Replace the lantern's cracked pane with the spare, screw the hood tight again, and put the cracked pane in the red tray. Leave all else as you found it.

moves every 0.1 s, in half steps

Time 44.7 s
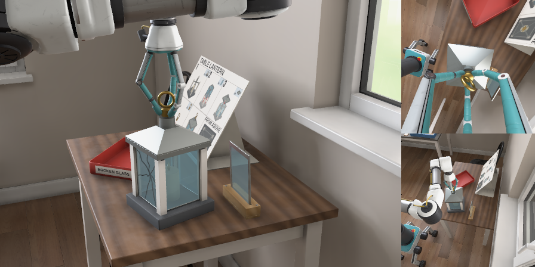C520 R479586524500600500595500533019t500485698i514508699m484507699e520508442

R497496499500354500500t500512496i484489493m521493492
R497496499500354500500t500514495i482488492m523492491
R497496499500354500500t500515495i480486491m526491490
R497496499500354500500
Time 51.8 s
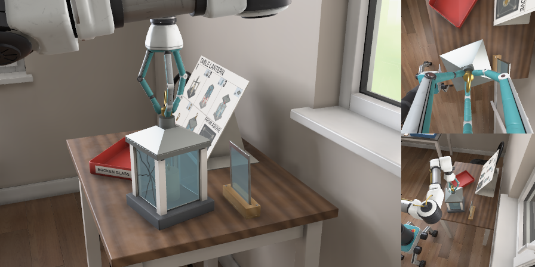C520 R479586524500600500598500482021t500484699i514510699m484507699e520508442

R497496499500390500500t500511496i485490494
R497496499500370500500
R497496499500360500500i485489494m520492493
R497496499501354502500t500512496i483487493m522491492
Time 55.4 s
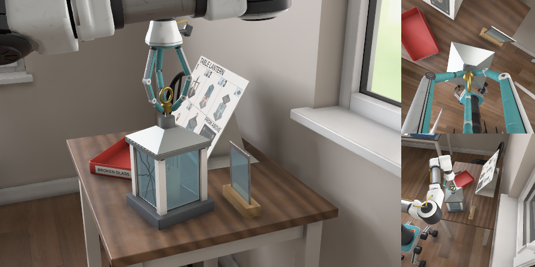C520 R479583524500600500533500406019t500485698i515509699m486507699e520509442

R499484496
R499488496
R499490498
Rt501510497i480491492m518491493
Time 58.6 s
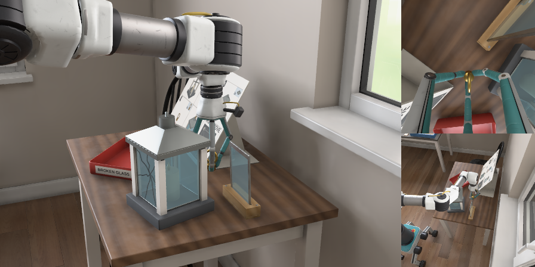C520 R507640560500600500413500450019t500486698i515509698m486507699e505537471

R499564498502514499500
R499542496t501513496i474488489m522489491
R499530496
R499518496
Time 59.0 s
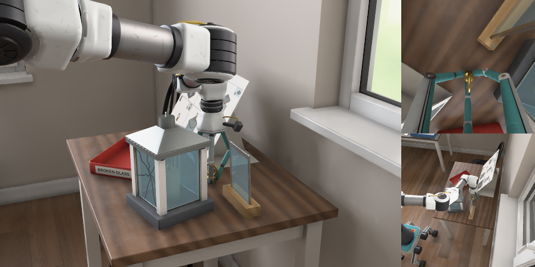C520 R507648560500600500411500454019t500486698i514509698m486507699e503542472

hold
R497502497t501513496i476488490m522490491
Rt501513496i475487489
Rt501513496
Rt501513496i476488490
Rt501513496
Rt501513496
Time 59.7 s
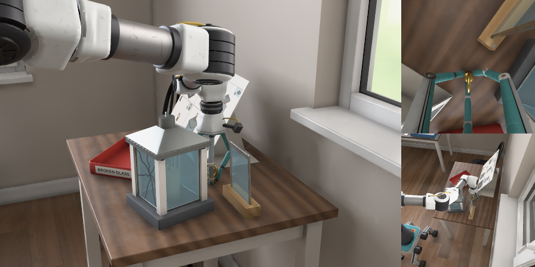C520 R507648560500600500411500454019t500486698i515509698m486507699e502542473

R499496498t501513496
Rt501513496
Rt501513496
Rt501512496
R499496496t501512496m522491491
Rt501513496i475487489
Rt501513496
Rt501513496
Rt501509497i482491493m516493494
Rt500503499i495497498m505498498
Rt500499500i501500500m499500500
Rt500499500i501501500m499501500
Rt500498500i501501500m499501500
Rt500498500i501501500m499501500
Rt500493500i505503500m494504500
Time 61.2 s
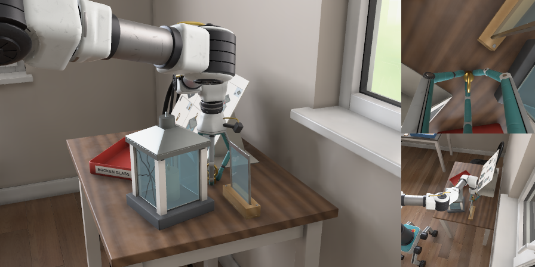C520 R507648560500600500412500453025t500483698i517510699m483509699e502542473

Rt500487501i511506500m490507500
Rt500485501i512506500m488508500
Ri508504501
hold
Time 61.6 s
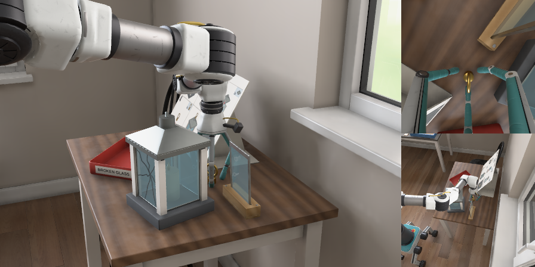C520 R507648560500600500412500453054t500466699i529517699m471517699e502542473

Ri502501501
R497492497t500499500
R497476497i502501500
R497454497
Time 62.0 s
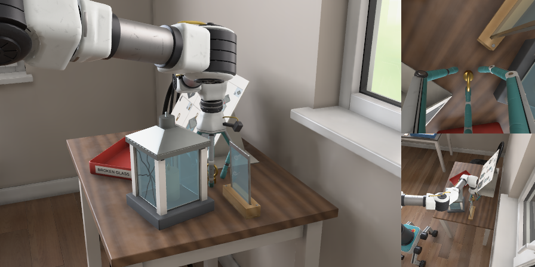C520 R507647560500600500412500453057t500465699i531518700m470518699e503542472

R497430497
R499414496500502500500
R497400497500508500500
R497390497498518501500
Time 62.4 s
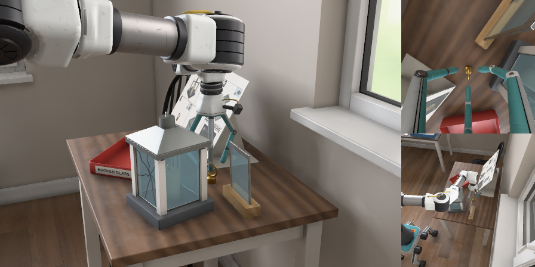C520 R507633560500600500410500456058t500465699i531518699m470518699e506536470

R496380493498530501500
R493374490500540500500
R489380485500546500500
R488386481500550500500
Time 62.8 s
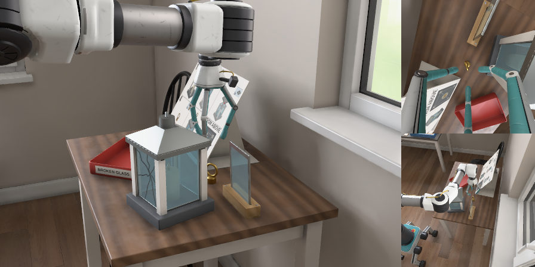C520 R506614559500600501403500476058t500465699i531518699m470518699e509529466

R484396476498550501500
R479404473498550501500
R475412466498550501500
R469416461500550500500
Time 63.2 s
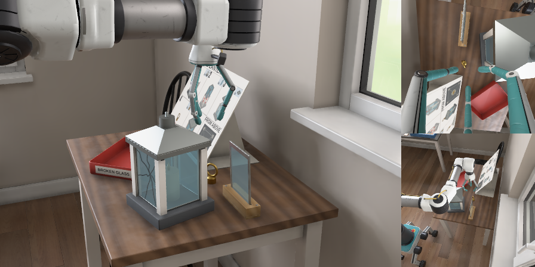C520 R503598555500600500400500505058t500465699i531518699m470518699e512524462

R465424454500550500500
R461428449500548500500
R457434444500548500500
R454440439499550503500
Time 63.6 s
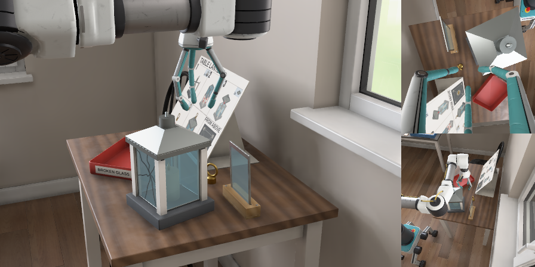C520 R497587547501600501405501533058t500465699i531518699m470518699e516518456

R450446432499550503500
R443450425499550503500
R437454417498548501500
R433464414498546501500e515474453
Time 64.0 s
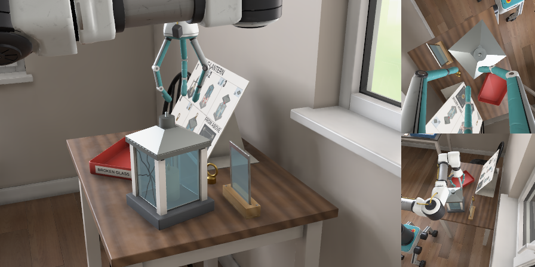C520 R489580536500600501416500555058t500465699i531518699m470518699e519512449

R437484419498540501500
R450504434499532503500
R467518456499520503500
R482522476499512503500
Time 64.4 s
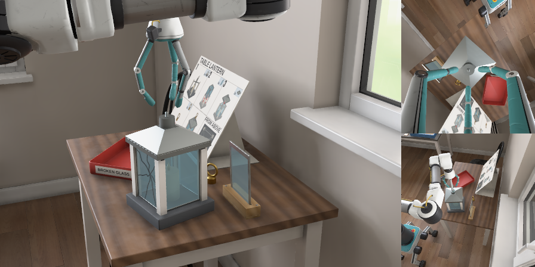C520 R480580525500600500429500571058t500465699i531518699m470518699e520509442

R493516490
R497510497500502500500
hold
hold
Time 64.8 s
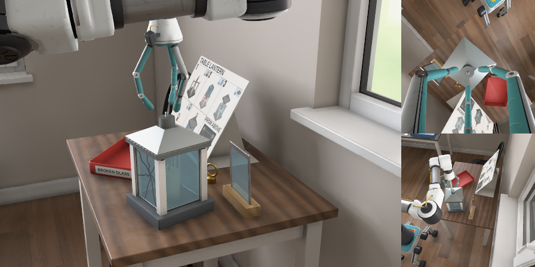C520 R479582524500600500431500572058t500465699i531518699m470518699e520509442

hold
R499500496
R499514496
R501530496t500505499i493496499m506496499
R501540496t500501500i498499500m501499500
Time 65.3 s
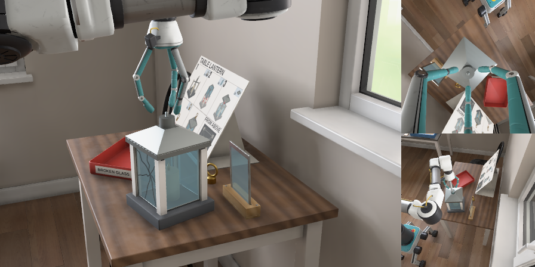C520 R480584524500600500431500572055t500466699i530517699m471517699e520509442

R499542496t500502500i497498500m502499500
R499534496t500509499i489493498m511494498
R499524496t500501500i498499500m502499500
R497512499t500498501i503502501m497501501
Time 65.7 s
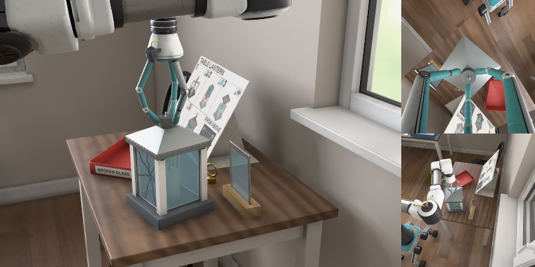C520 R480591524500600500431500572038t500473698i521512698m479512698e520509442

R497506499m494504502
Rm497502501
hold
R499498496
hold
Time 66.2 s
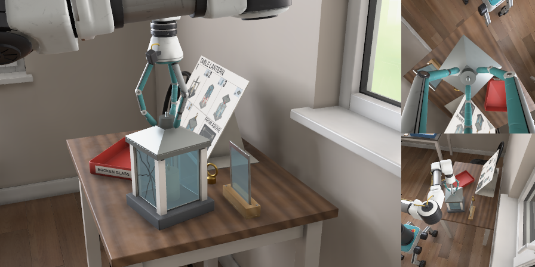C520 R480592524500600500431500572050t500468700i527516700m473516700e520509442

hold
Rt500506500i495497500m505497500
Rt500511500i490494500m510494500
Rt500503499i496498499m504498499
Rt500514496i482490494m517490494
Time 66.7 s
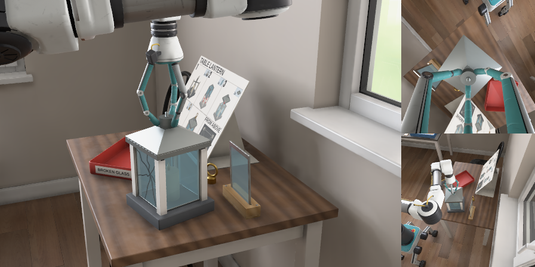C520 R480592524500600500431500572035t500476700i520512700m479512700e520509442

Rt500525491i469482487m531482487
Rt500530489i462478482m538478482
R497482499t500529489
R497460499t500529489i461478481m538479482
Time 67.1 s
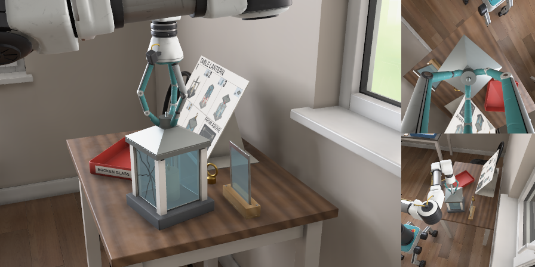C520 R480592524500600500431500572029t500480697i519511698m482510698e520509442

R499434498t500529489i460477480m539479481
R499418496i460476480m540479481
R499410496t500530489i459475479m541479480
R497408497
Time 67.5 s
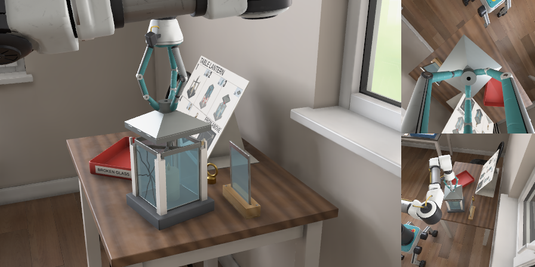C520 R480581524500600500431500572029t500480697i519511698m482510698e520508441

R502410499
R511418501
R534432508500504500500
R565452515500506500500
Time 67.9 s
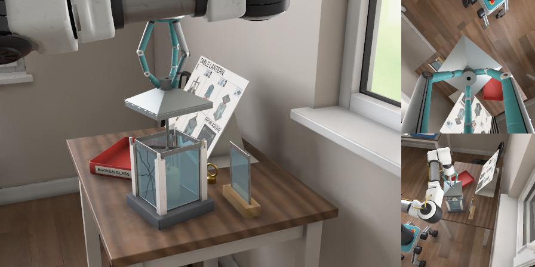C520 R482568525500600500431500572029t500480697i519511698m482511698e520508442

R596472525500510500500
R619488532500512500500
R630502535499512498500
R635512538499514498500
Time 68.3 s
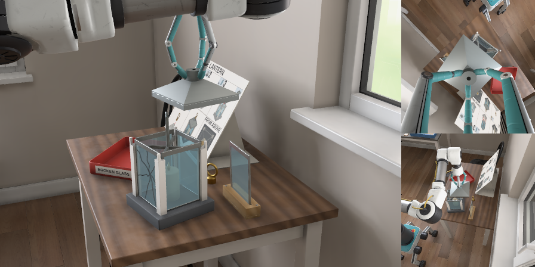C520 R499565530499600500435500576029t500480697i519511698m482511698e520508441

R635522536499516498500e496516520
R635530536501516497500e494524529
R630542533501516497500
R623554533501516497500
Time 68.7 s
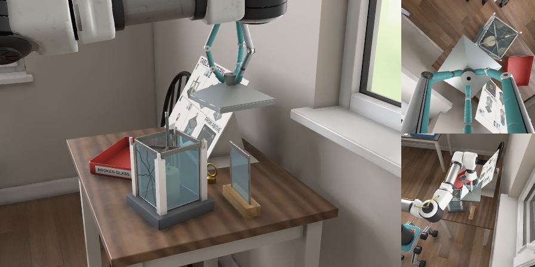C520 R522570537499600499442500582029t500480697i519511698m482511698e520510445

R614568531501516497500
R603584529501514497500i458476478m541480480
R591600524501512497500
R574614517501510497500
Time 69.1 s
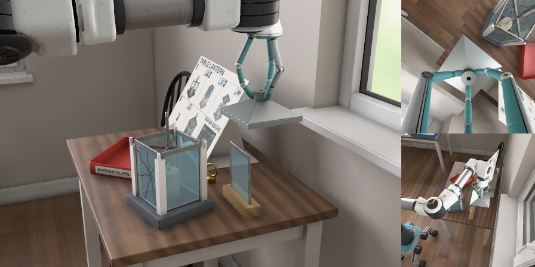C520 R540584542499600499449500586029t500480697i519511698m482511698e517515452

R559624513i459477479
R543632510
R531634505
R520638502
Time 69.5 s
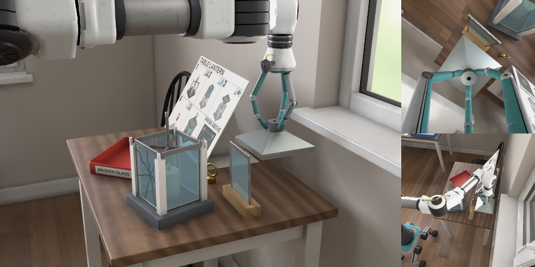C520 R549606545499600499452500588029t500480697i519511698m482511698e514522458

R513630500
R506618498
R501594497
R498564494
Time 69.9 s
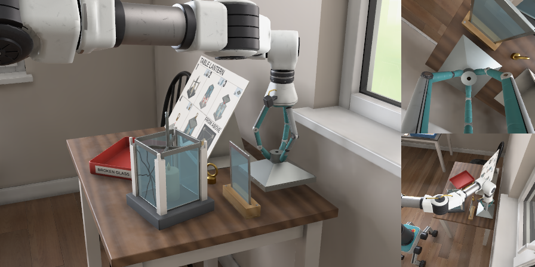C520 R551625545499600499452500587029t500480697i519511698m482511698e511530464

R496536495
R496516495
hold
hold
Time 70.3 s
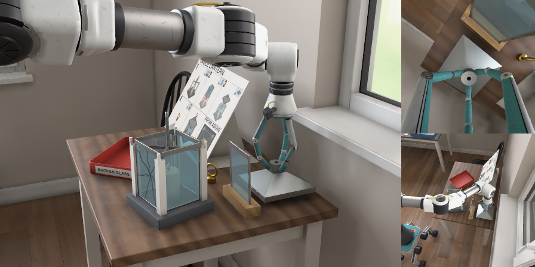C520 R551632545500600499452500587029t500480697i519511698m482511698e510532465

hold
hold
R497502497t500529490i458477479m542480480
R497512497
R497518497
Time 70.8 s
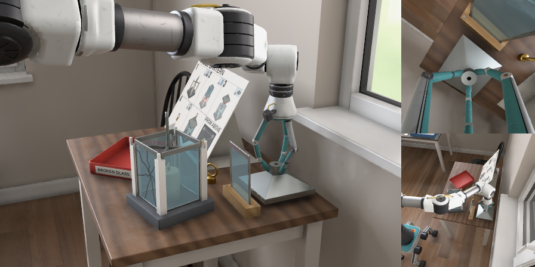C520 R551634545500600499452500588029t500481697i519511699m483512698e509533465

R496518495
R496512495
hold
R496500495
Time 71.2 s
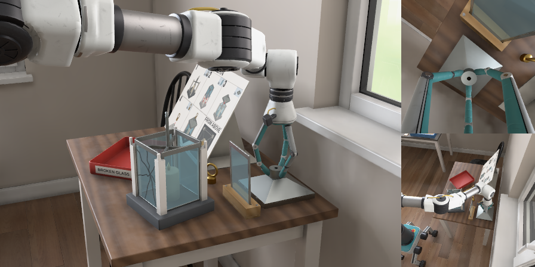C520 R551636545500600500452500588029t500481698i519511698m483512698e509534466

hold
hold
R496494495
Ri457478479
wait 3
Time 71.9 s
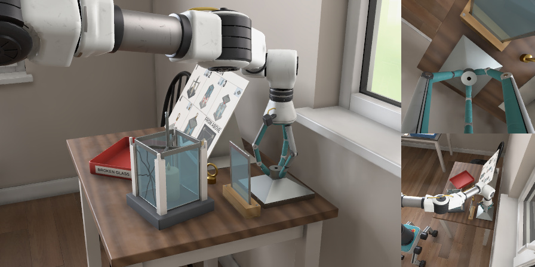C520 R551636545500600500452500587029t500481698i519512699m483512698e509535466

R496494495
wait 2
R496498495t501520494i468484487m530485488
Rt500506498i490495497m509496497
Rt500499500i501500500m499500500
R497494497t500499500i501501500m499501500
R497476497t500499500i501501500m499501500
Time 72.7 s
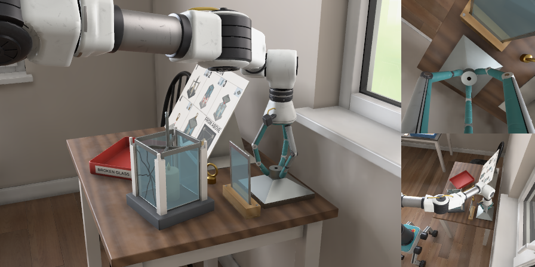C520 R551636545500600500452500587034t500478698i521513699m480513699e509534466

R494450495500504500500t500498500i501501500m499501500
R485418492502512499500t500493500i505502500m495503500
R471394486502520499500t500492501i505502500m494502500
R452382479500530500500
